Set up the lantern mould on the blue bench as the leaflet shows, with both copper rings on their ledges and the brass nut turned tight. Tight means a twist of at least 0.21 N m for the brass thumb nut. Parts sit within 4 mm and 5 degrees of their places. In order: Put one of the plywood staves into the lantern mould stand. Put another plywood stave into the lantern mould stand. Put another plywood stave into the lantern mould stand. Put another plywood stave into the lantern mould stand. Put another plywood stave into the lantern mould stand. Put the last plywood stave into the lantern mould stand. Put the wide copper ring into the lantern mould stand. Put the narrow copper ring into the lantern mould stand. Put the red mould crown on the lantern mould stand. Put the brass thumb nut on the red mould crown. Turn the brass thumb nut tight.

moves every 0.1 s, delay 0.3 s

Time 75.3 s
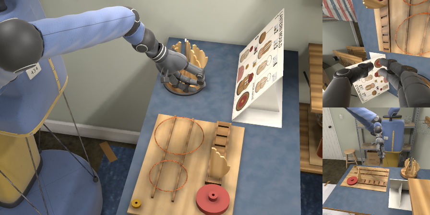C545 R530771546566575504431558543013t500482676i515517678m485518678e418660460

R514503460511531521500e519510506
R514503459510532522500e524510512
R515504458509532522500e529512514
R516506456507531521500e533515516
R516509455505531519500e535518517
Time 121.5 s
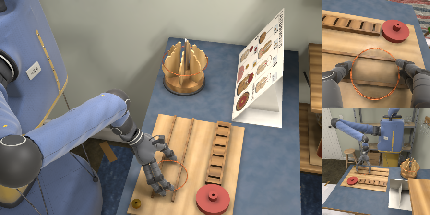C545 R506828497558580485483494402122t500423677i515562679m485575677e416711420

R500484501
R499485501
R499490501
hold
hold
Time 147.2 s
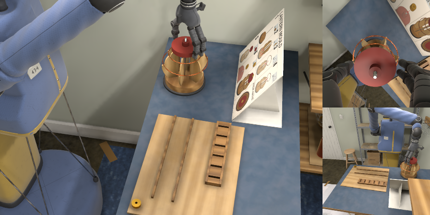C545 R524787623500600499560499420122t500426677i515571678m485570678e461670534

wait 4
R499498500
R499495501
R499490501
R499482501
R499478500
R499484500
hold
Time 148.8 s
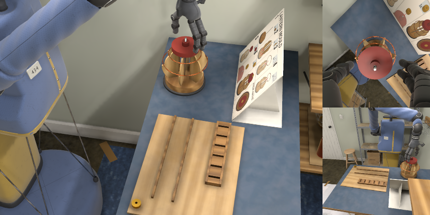C545 R524779623500600499560499420120t500428677i515571678m485571678e457666535

hold
R498490498t500505500i500496500m500496500
R496483494501501499500t500512500i500489500m500489500
R492484480502503497500i500489500m500489500
R488493464503504495500t500508500i500489500m500489500
R485501454504505491500t500505500i500489500m500489500e484492437
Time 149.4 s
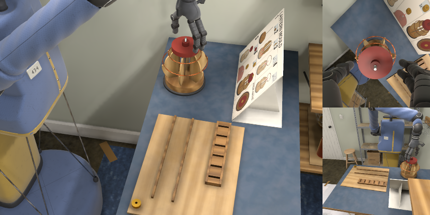C545 R524778623500600499560499420119t500429677i515571678m485570678e457666535

R483507451506506488500t500504500i500489500m500488500e480495429
R482511451507507485500t500505500i500489500m500488500
R482513450507507482500t500507500i500488500m500488500
R482515449507508480500t500508500i500488500m500488500
R480516447508508479500t500510500i500488500m500488500e471511430
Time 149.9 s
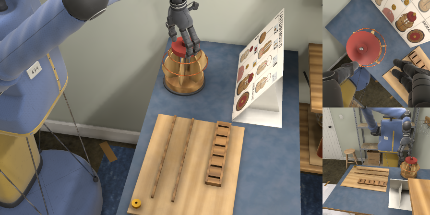C545 R518776605513599505554497416089t500441677i515553678m485553678e449661509

R479517444507509478500t500512500i500489500m500490500e470514434
R479517442506510480500t500512500i500494500m500494500e472516442
R480518442504511484500t500512500i500495500m500496500e475517450
R481517443502511489500t500501499i500497499m500497499e477516458
R481517443500511494500t500505499i500493499m500494499e477515462
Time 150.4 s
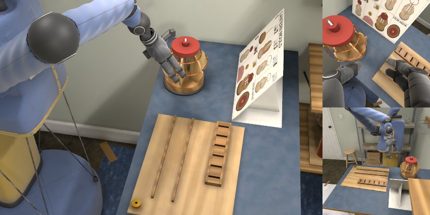C545 R510784577549586513539492408060t500453677i515537678m485536678e435666471

R482516442499511498500t500501500i500499500m500499500e476514464
R483516442499511501500t500508499i500496499m500496499e474514467
R483516443499512504500t500502501i500503501m500502501
R483516443499512509500t500503500i500499500m500499500
R484515443499512514500t500500501i500503501m500503501e469516468
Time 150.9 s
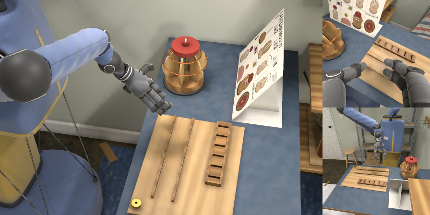C545 R500793545566575506519491402043t500463676i515530678m485530678e421674449

R484515442499511519500m500502500e468514471
R484514442501511523500i500502500e469516473
R485514441503511525500e473518474
R485514440504510525500e478520477
R486515441505509524500e483520481
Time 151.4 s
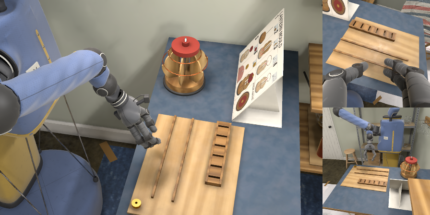C545 R491802514551586494500493400042t500467677i515531678m485531678e405682431

R486517443506509521500e485522482
R486518447505508517500e488521484
R488520457503506512500e492520487
R491520469502504507500e495518490
R495517483
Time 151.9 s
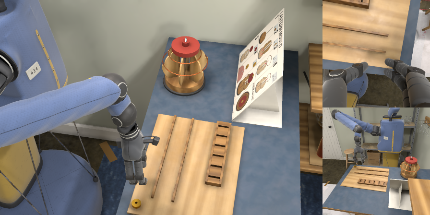C545 R482811483512599497485499401043t500467677i515532678m485532678e392692419

R498511494499501501500
R499506500
hold
R500499501
R500499501500500500500
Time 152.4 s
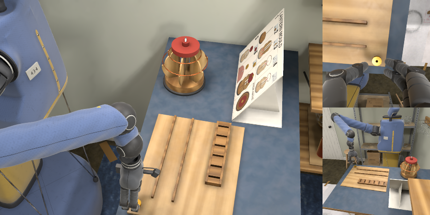C545 R478821468501600501479501402043t500467677i515532678m485532678e389700414

hold
hold
R499498501
hold
hold
R500498501
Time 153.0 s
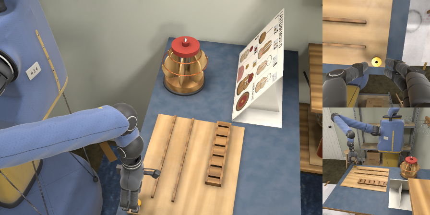C545 R478822468500600500478500402043t500467677i515532678m485532678e390700414

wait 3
R501498501
R503498500
R504499500
R503502500
R501504501e502512495
R499505501e502517493
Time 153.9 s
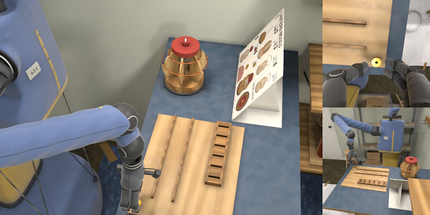C545 R479822468500600500478500402043t500467677i515532678m485532678e390700414

R499504501e501517493
R499504501
R499504501
R499505502
R499505501
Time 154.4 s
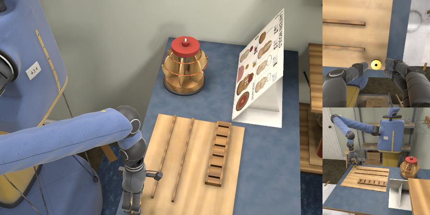C545 R480824468500600500478500402043t500467677i515532678m485532678e392704413

R499504501
R499504501
R500504501
R500504501
R499498501
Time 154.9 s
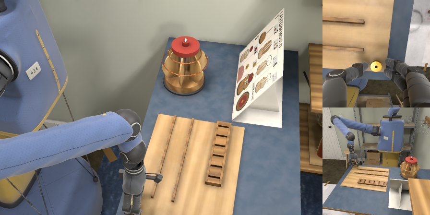C545 R480827468500600500478500402043t500467677i515532678m485532678e392707412

R499498501
hold
hold
hold
hold
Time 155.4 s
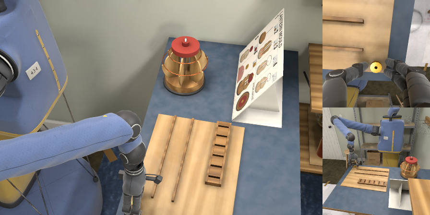C545 R480829468500600500478500402043t500467677i515532678m485532678e393707412

Rt500501500i500499500
Rt500505500i500495500m500495500
hold
Rt500505500i500495500
Rt500505500i500495500m500495500
Rt500505500i500495500m500495500
Rt500505500i500495500
Rt500505500i500495500m500495500
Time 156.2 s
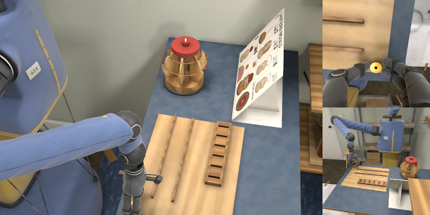C545 R480829467500600500478500402032t500472677i515527678m485527678e393707412

Rt500501500i500495500m500495500
Rt500499500i500495500m500501500
Ri500495500m500501500
Ri500495500
Rt500504499i500499500m500497500
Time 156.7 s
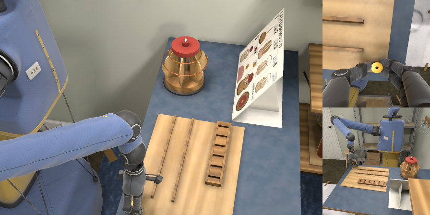C545 R480829468500600500478500402022t500476677i515520678m485523679e393707412

Rt500507498i500498499m500494499
Rt500511497i500496498m500492498
Rt500508497m500494498
Ri500494498m500494498
hold
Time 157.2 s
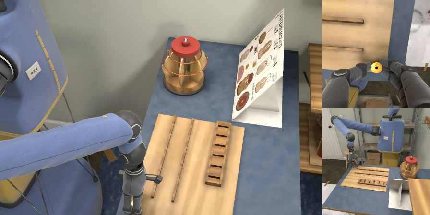C545 R480829467500600500478500402021t500477677i515518678m485522678e393707412

Rt500507498
R500497502
R500496502
R499491501
R499486501
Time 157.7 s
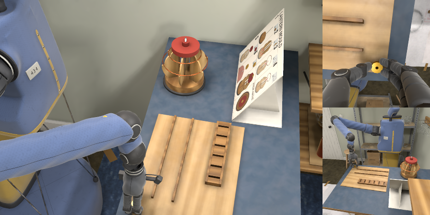C545 R480829467500600500478500402020t500478676i515518678m485522678e393707412

R500478504
R502472509500498500500
R506468523500496500500t500509497i500494497m500492497e509481512
R510467540500493501500i500493497e521475519
R513469554499490501500t500510496m500491497e531473525
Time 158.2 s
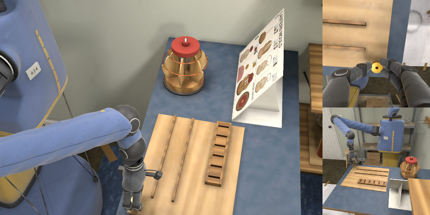C545 R480822468501600500479500402020t500477677i515518678m485522678e391705412

R515472559500489500500t500510497e534476528
R515474561500488500500e535476531
R514475561501487500500e535478532
R515476562501486500500e535479534
R515476562501486500500e534480536
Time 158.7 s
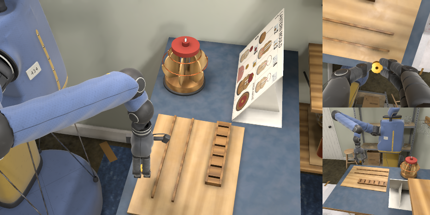C545 R486807492500600500494500400019t500478676i515517678m485522678e403692423

R515476563501486500500e533481539
R516476562501485500500e530482540
R516476561501485500500e529483541
R515476561501485500500e527484542
R515476561501485500500e526484543
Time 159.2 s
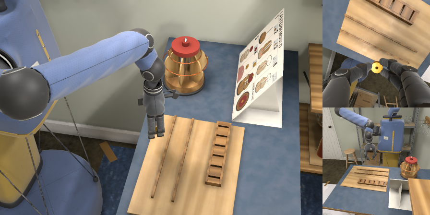C545 R494795524500600500519500402019t500478677i515517678m485522678e421679443

R515476562500485499500e524485546
R515476562500485499500e522486547
R515477562501485500500e520487549
R515476561501486500500
R515476561501486500500
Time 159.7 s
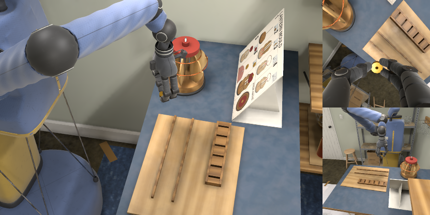C545 R503783556500600499545499411019t500478677i515517678m485522678e436669468

R514476561501487499500
R515476562500487499500
R515478561500488499500
R514480560500489500500
R513486554501491500500
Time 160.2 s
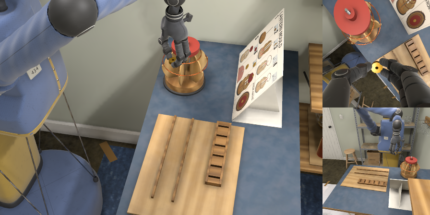C545 R511771588500600500566500425019t500478677i515517678m485522678e445662496

R511493546501493499500
R507502531501496499500
R503508516500498499500
R501508505
R500504501
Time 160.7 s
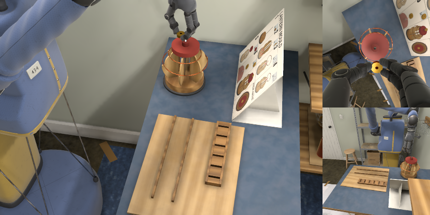C545 R518765615500600500578500438019t500478677i515517678m485522678e450659525

R499500500501500500500
hold
hold
hold
hold
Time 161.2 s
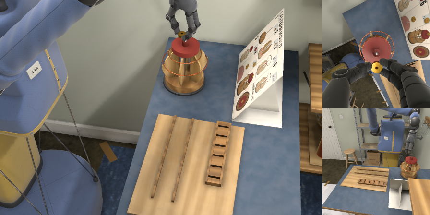C545 R519768617500600500579500438019t500478677i515517678m485522678e452661528

hold
R499500501
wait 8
R505502509
R510505517499500500500
R510509518
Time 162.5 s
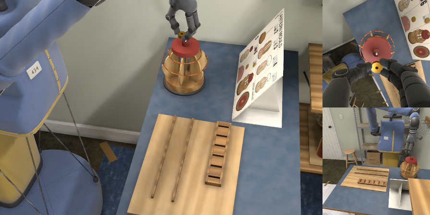C545 R519768617500600500579500438019t500478677i515517678m485522678e452661528

R507509514
R503505507
hold
hold
hold
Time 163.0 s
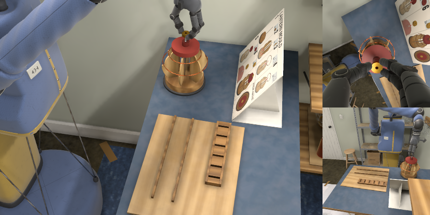C545 R523772624499600499579500438019t500478677i515517678m485522678e455664535

R499499501
R499501501
R499502500499500500500
R499503500
R499504501
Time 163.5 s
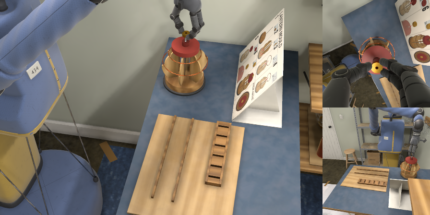C545 R523772624500600500579500438019t500478677i515517678m485522678e455664536

R499505501
R499505500
R499505500
R499505501
R499503501
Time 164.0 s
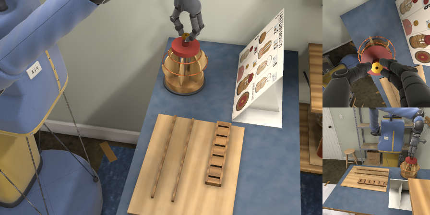C545 R523775624500600499579500438019t500478677i515517678m485522678e456665536

R499502501
R499499501
hold
hold
hold
hold
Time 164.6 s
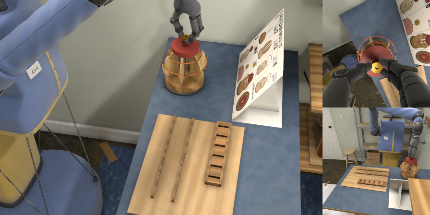C545 R523776624500600499579500438019t500478677i515517677m485522678e457666536

hold
Rt500506498i500497499m500495499
R499498500501499500500t500501500i500499500m500499500
R499498499501497499500t500499500i500501500m500501500
R499498498501495499500t500497500i500503500m500503500
R499498499500494500500t500497500i500504500m500504500
R499498499500493500500t500496500i500507500m500505500
R499498500t500497499i500507500m500502500
hold
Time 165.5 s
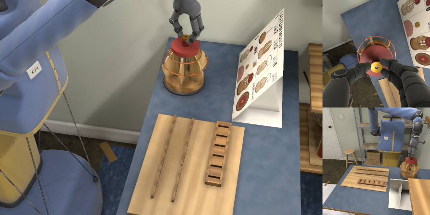C545 R523776623500600500582500442024t500475677i515519678m485524678e456665534

Rt500500499
hold
Rt500504500i500496500m500495499
R499499501500501500500m500494499
R499499501500502500500t500504501m500495500
R499499501500506500500t500499500i500496500m500496500
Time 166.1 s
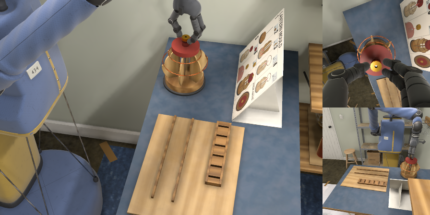C545 R523776623500600500585500447032t500472676i515526678m485527678e456665534

R500499501500511500500i500496500m500496500
R500499501500522500500i500496500m500495500
R499499501500534500500i500496500
R498500500500544500500i500496500m500501500
R498499500499550500500t500502500i500500499m500498499
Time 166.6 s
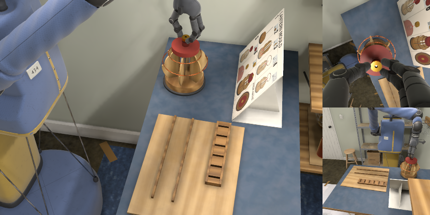C545 R523776623500600500579500439024t500473677i515521678m485520678e456666534

R498499501499553500500t500505499i500498499m500496498
R499499501499553500500t500508498i500497499m500493498
R499500501500553500500t500507498i500496499m500493498
R499500501500553500500t500507498i500495499m500493498
R500499501499550500500
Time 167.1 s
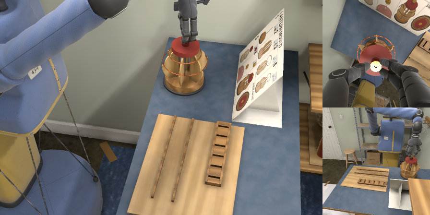C545 R523776623500600500513500401023t500473677i515518677m485519678e463673530

R500500501499547501500
R499500501499545500500e501501503
R499499501500544500500e498496503
R499499501499544500500
R500500501500544500500e500500501
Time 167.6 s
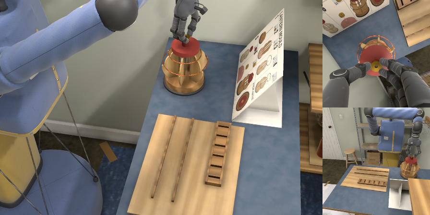C545 R523776623500600500429500430020t500475676i515518678m485518678e468682527

R500500501500544500500e499498501
R499499501500544500500
R499499500500545500500e503504500
R500499500499545500500e499498502
R499499501499544500500
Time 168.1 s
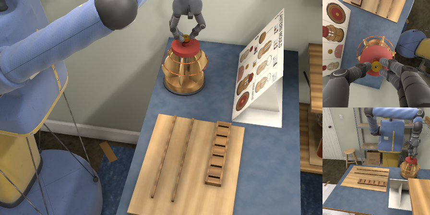C545 R523776623500600500400500503019t500476676i515518678m485518678e468680528

R499499501500544500500e500501500
R500499500500544500500e498498500
R499499500500544500500
R499499501500545500500e504506499
R500499501500545500500e499498502
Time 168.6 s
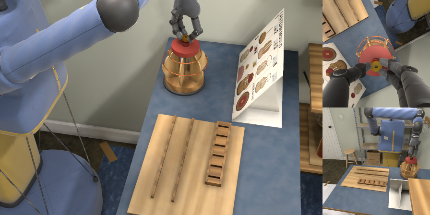C545 R523776623499600500433499574019t500476676i515518678m485518678e468681527

R499499501499544500500
R499499501499544500500e501502500
R500499500500545500500e498497501
R499499500500545500500
R499499500500544500500e504506498
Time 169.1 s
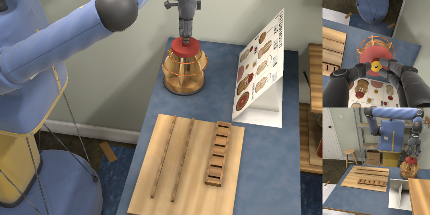C545 R522776623500600500507500600019t500476676i515518678m485518678e468682527

R500499500500544500500e499498501
R499498501499544500500e495492503
R499499501499541500500e492487505
R499499500500534500500e489483506
R499498500500519499500
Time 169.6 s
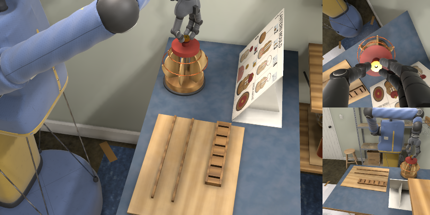C545 R523776623500600501577500563019t500475676i515518678m485517678e468681527

hold
R500499500500501500500
hold
hold
R499499500500498500500t500504499i500497499m500496499e497496502
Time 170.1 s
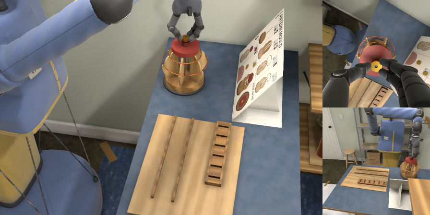C545 R523776623501600500598499521019t500475676i515517678m485517678e464676529

R499499501500496500500t500501500i500499500m500499500e493490504
R499499501500487500500t500499500i500501500m500501500e489485507
R499499501500475500500t500498500i500503500m500503500
R499499501500462499500t500496500i500504500m500504500e489486506
R499499501501452499500i500504500m500504500
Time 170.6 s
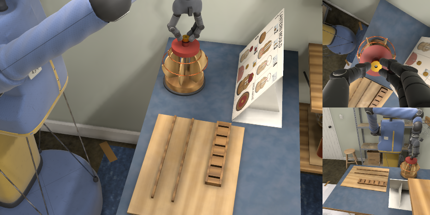C545 R523776623500600500597500523020t500475676i515518678m485517678e463674530

R498499500501450500500t500497500
R499499501500453500500t500499500i500505500m500505500
R499499501500454500500t500502500
R499499501500451500500
R499498501500447500500m500502500e485485511
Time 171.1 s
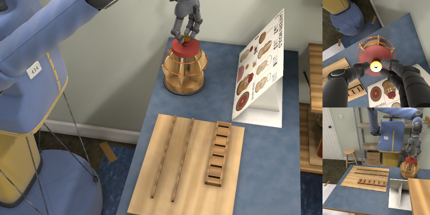C545 R522776623500600501561500579029t500470677i515522678m485522678e457666533

R499498501501445499500
R498498501501444500500e482483514
R499499500500444500500
R499499500500443499500
R499499501501443499500e482486517
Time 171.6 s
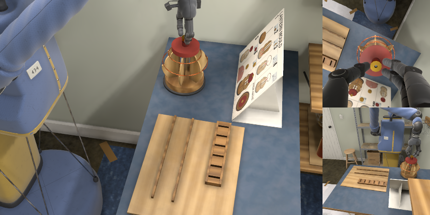C545 R523776623499600500474500596031t500472677i515526678m485526678e450658539

R499498500501443500500
R499498500500443500500
R499499500500445500500
R499499501501450500500e493496509
R499499501501454500500e498499502
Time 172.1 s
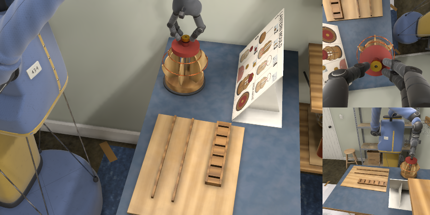C545 R522776623499600500404499527032t500472677i515526678m485527678e439650549

R499499499501456499500e502501498
R499499500500456499500e503502497
R499498500500457500500e502502499
R499499501500457500500e502502500
R499499501500456500500e502501499
